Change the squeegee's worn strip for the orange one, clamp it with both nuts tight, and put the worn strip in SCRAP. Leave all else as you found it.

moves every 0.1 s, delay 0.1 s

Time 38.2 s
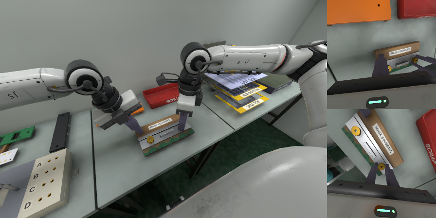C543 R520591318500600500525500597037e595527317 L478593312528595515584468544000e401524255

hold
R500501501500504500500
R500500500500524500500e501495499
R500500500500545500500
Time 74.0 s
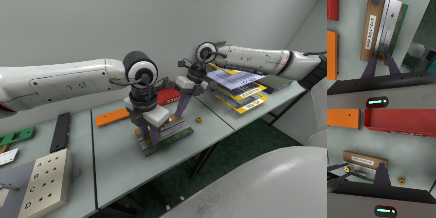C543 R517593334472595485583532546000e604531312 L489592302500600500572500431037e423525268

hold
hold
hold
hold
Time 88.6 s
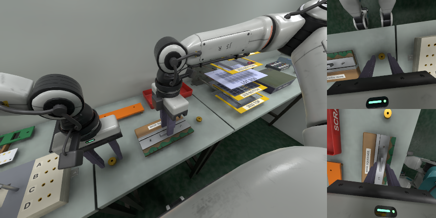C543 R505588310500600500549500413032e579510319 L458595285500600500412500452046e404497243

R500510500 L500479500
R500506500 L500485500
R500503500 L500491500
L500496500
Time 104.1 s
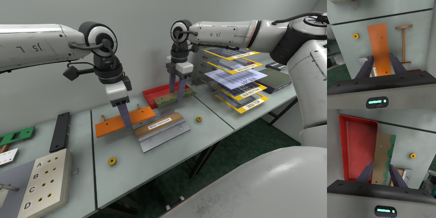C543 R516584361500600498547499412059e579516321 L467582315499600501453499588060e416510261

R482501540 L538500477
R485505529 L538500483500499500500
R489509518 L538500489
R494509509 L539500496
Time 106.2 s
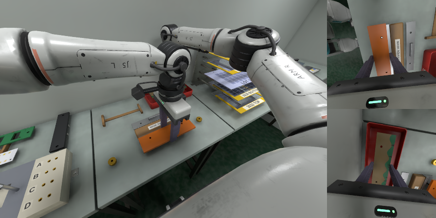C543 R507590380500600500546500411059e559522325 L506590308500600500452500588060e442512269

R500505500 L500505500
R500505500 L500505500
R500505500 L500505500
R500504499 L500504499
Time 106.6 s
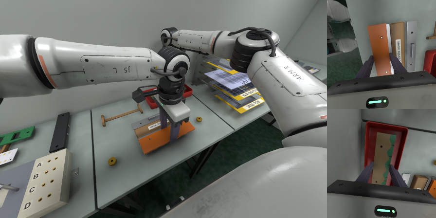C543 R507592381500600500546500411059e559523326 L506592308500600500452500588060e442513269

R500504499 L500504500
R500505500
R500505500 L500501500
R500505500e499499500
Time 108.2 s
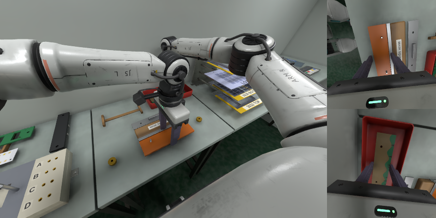C543 R507599380500600500546500411065e559525326 L506593308500600500452500588069e442514270

hold
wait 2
R500494500 L500495500
R500488500 L499489499500499500500
R500478500 L495482497500495500500
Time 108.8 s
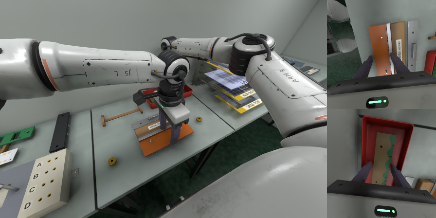C543 R507599380500600500546500411072e559525326 L506592308500600500452500588069e442514269

R499471498 L489479495500490500478
R497471492 L475484489500478500500
R493475483500499500460 L462492482500465500500
R487484468 L451497477500454500500
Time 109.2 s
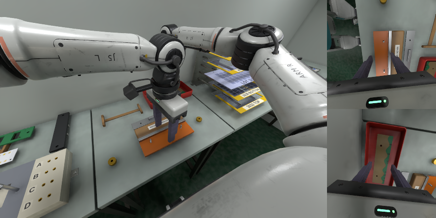C543 R506586378500600501546501411072e560519325 L498585304500600501431500573067e431506264

R482493454 L444499473500448500500e453477470
R479498445499499500500e512488495 L442500472499446500500e455477465
R477499442e506488496 L443500473499447500500
R478500444499499500500 L450500476499453501500
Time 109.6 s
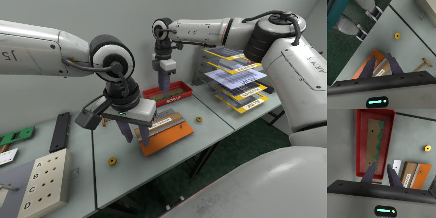C543 R498583358500600501548501412032e566513323 L474584293501600501400501504047e411496249

R480501449 L459502481499461501500
R485503461 L472508488499473501500
R490506474 L484513493499485501500
R495511486 L493514497500494501500
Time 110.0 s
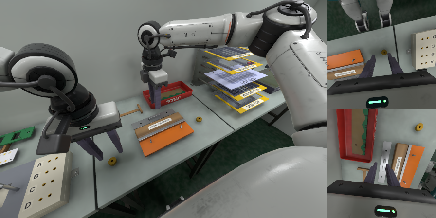C543 R492584340500600501548501412032e565512322 L459586285500600500410500457047e404494241

R498514495 L498513499
R499512499 L500509500500500500500
R500507500
R500503500 L500501500
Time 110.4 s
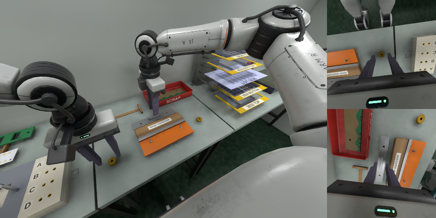C543 R490589336500600500548500412032e564513323 L458591285500600500412500452047e403496241

hold
hold
hold
R500503500 L500503500
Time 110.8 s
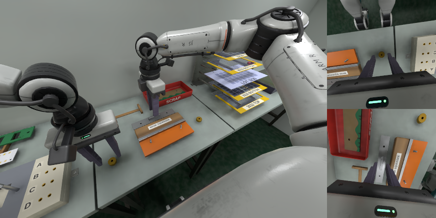C543 R490589336500600500548500412032e564514323 L458591285500600500412500452047e403496241

R501507500 L499507500
R501512500 L499512500
R500515500 L500514500
R500514500 L500513500
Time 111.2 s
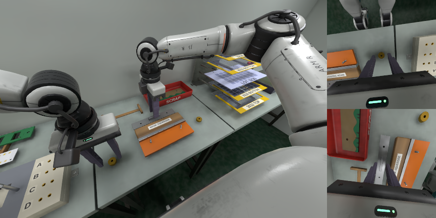C543 R490594336500600500548500412032e564516324 L457596285500600500412500452047e403498243

R500511500 L500511500
R500508500 L500507500
R500505500 L500504500
Re499497499
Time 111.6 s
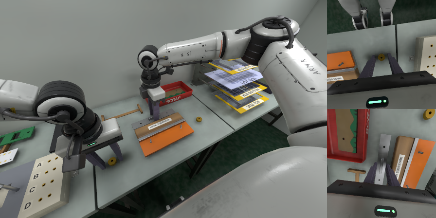C543 R490598336500600500548500412032e564517324 L457599285500600500412500452047e403499244

hold
hold
R500500500500499500468 L500500500500500500474
L500500500
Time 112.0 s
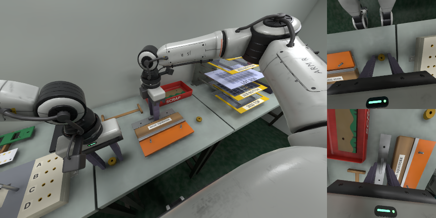C543 R490598336500600500548500412032e563516324 L457599285500600500412500452047e403499244

hold
hold
hold
hold
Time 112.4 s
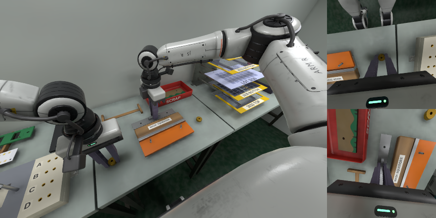C543 R490598336500600500549500413009e563516324 L457599285500600500412500452025e403499244

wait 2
R500496500 L500495500
R500490500 L500490500
R500480500 L500483500
R501473498 L500478500
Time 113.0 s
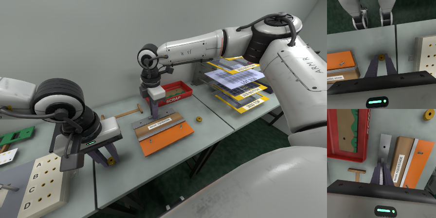C543 R490596336500600500549500413009e564516324 L457597284500600500412500452025e403498244

R504469492 L500481500
R509471483 L500488500
R517478471 L500494500
R522487460499501500500e525488491
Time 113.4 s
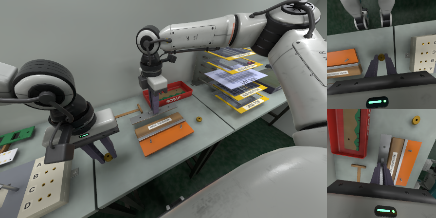C543 R492584332500600501549501413009e567510321 L457590285500600500412500452025e402496241

R523494458
R521498461 L500500500
R516502471
R510505481
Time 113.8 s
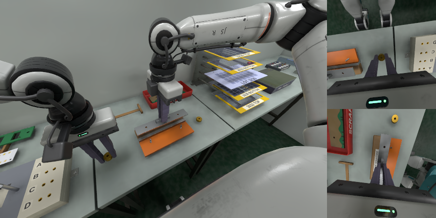C543 R503580314500600501548501412009e579507318 L457589285500600500412500452025e402496241

R505509491
R502512497
R500511500
R500507500
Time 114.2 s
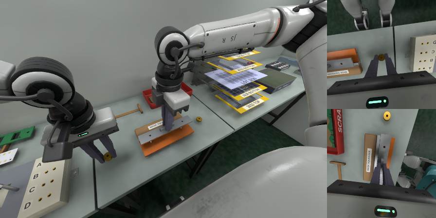C543 R505584310500600500548500412009e579508318 L457589285500600500412500452025e402496241

hold
hold
hold
R499500500
R499502500500499500500
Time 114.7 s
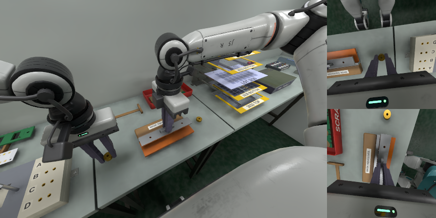C543 R505586310500600500548500412009e579509318 L457589285500600500412500452025e402496241

R500504500
R500505500
R500505500
R500506500
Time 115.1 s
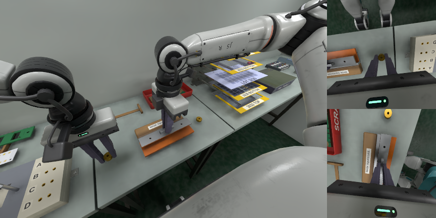C543 R505588310500600500549500413009e579510319 L457589285500600500412500452025e402496241

R500506500
R500505500
R500504499
R500504499
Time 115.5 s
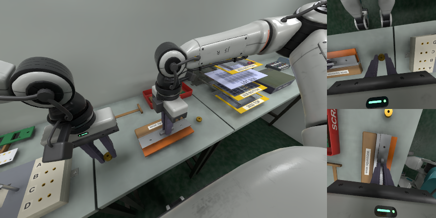C543 R505591310500600500549500413009e578511319 L457589285500600500412500452025e402496241

R500505500
R500504500
R500503500500500500523
hold
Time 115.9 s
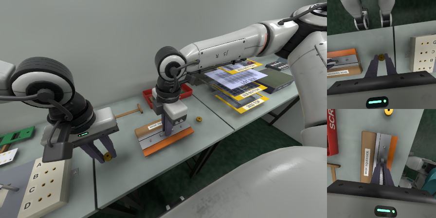C543 R505592310500600500549500413009e578512320 L457589285500600500412500452025e402496241

hold
hold
hold
hold
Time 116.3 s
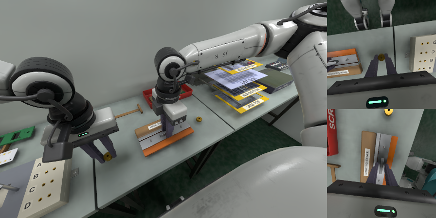C543 R505592310500600500549500413032e578512320 L457589285500600500412500452025e402496241

hold
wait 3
R500496500e501495498
R501490500500499500500
R501483502500496501500
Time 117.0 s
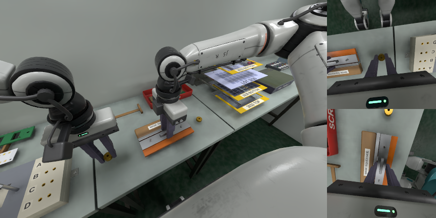C543 R505592310500600500549500413032e578511319 L457589285500600500412500452025e402496241

R502479505500491502468 L501499500
R505483510499481504500 L503498501500498500500
R509490516498470506500 L506495504500495500500e508494503
R512496522499459508500 L516489509500489500500e517490508
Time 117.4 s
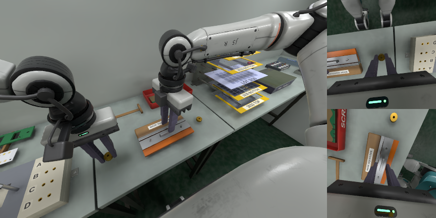C543 R506584312497600499562501422031e583511318 L458589285500600500413500451025e403495241

R514499524500453510500e529533496 L527484514500483500500e526488513
R514500525501451511500e527543497 L537485519500476500500e537488518
R515501526503452512500e523535494 L544490523500470500500
R514501524505455512500 L545495523500469500500
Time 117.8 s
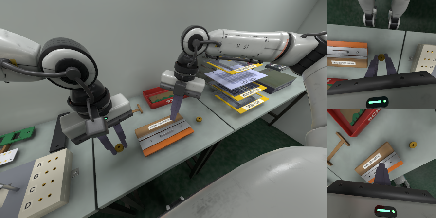C543 R512583324483598491598515485000e598528315 L471583292500600500432499427025e419490249

R512500521506458512500 L543498522501472499500
R509504517505467510500 L534502517501478499500
R506509512504477507500 L522504512500484500500
R503510507503487504500 L511508507500491500500
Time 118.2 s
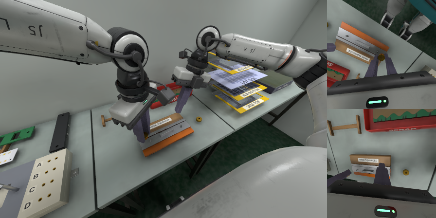C543 R517584332474595485587530539000e603532312 L488583300500600500465499406025e435490255

R501507502 L504512502
R500504500500499500500 L501511500
L500507500
L500504500
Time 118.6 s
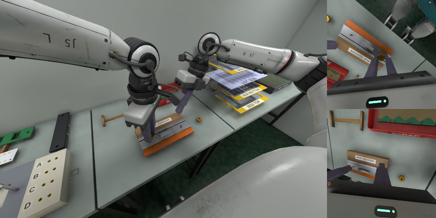C543 R517587333472595484583532546000e604533312 L490587302500600500469500405025e436492257

hold
hold
hold
L499501500500495500500
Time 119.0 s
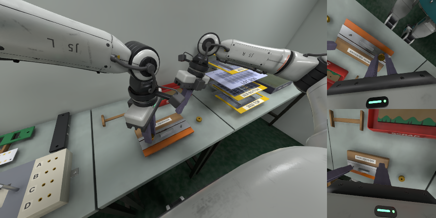C543 R517587333472595485583532546000e604533312 L490588301500600500469500405025e436492257

L499502501500489500500
L500503501501489500500
L500504500501492500500
L500505500500495500500
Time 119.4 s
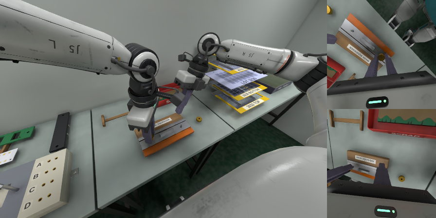C543 R517587333472595485583532546000e604533312 L489589302500600500482500402025e437491257

L500506500
L500506500
L500505500
hold
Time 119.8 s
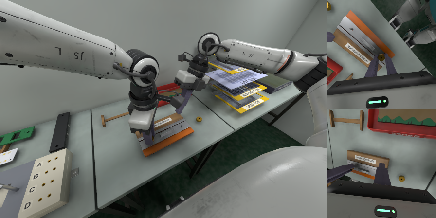C543 R517587333472595485583532546000e604533312 L489592302500600500485500401025e438492258

hold
R500505500 L500501500500524500500
R500510500500501500500 L500501500500549499500
R500513500 L500501500500558499500
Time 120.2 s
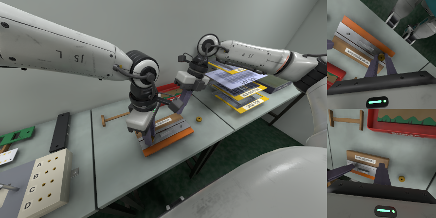C543 R517588333472595485583532546000e604534312 L489592302500600500461500408025e437493258

R501514500 L500501500500558500500
R500511500 L500501500500558500500
R500506500 L500501500500558500500
L500501500499558500500
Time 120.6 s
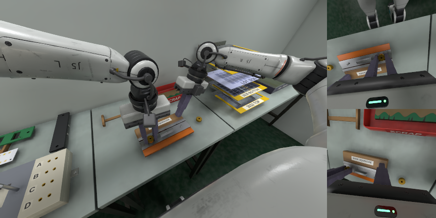C543 R518593334472595485583532546000e604535312 L489592302500600501402500481025e430502262

L500501500499558500500
L500501500500558500500e493513504
L500501500500558500500
L500501500499558500500
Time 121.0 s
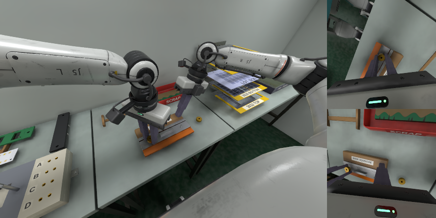C543 R518593334472595485583532546000e604535312 L489592302500600501422500563025e426509264

L500500500499557500500
L500500500500557500500
L500500500500558500500e497509502
L500501500499558500500
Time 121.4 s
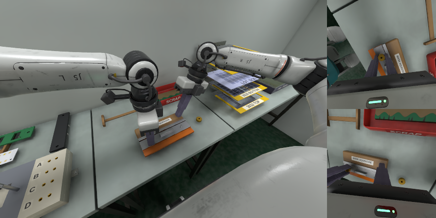C543 R518593334472595485583532546000e604535312 L489592302500600501487499599025e425513265

L500501500499558500500
L500500500500558500500
L500500500500558500500
L500500500500558500500
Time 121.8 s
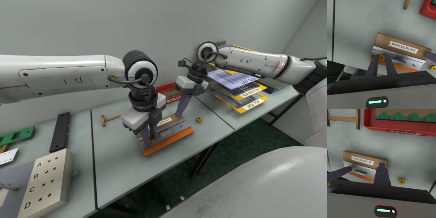C543 R518592334472595485583532546000e604535312 L489592302500600501568499574025e423517266

L500500500500558500500e499505501
L500500500500558500500
L500500500500558500500
L500500500500558500500
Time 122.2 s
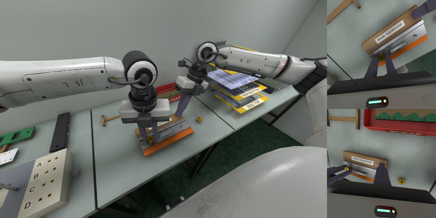C543 R518592334472595485583532546000e604535312 L489592302500600500599500485025e423522267

L500501500500554500513
L500501500500534500500
hold
L500500500500502500500
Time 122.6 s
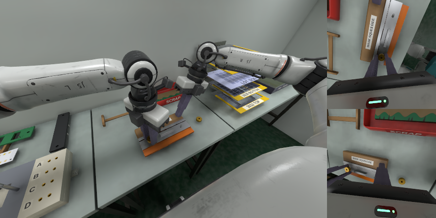C543 R518592334472595485583532546000e604535312 L489592302500600500578500438033e422524268

L500500501500496500500
L500500501500475500500
L500500501500453500500
L500500500500443500500e502490499
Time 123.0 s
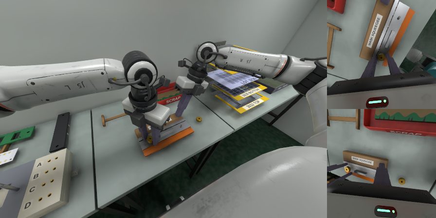C543 R518592334472595485583532546000e604535312 L489592302500600501595500469038e422523267

L500501500499442500500
L500501500500441500500
L500500501500441500500
L500500500500441500500
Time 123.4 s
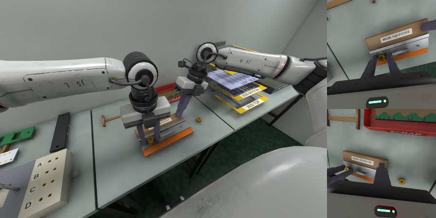C543 R518593334472595485583532546000e604535312 L489592302500600500584500554038e423520267

L500500501500441500500e502489497
L500500500500442500500
L500500501500442500500
L500500501500441500500
